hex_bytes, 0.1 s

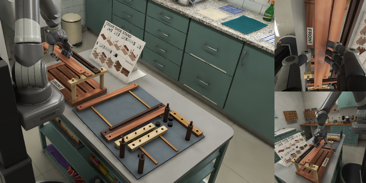R -386 903 1547, 12 99 10, 71 -15 69, 33, tips 0 -29 175, 30 27 177, 0 27 177, -30 27 178. Base. Camera 1131, 4 59 81, 100 -8 0

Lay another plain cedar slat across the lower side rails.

8107ED8447F980980BE26800800800800800800800800800800800800800800800
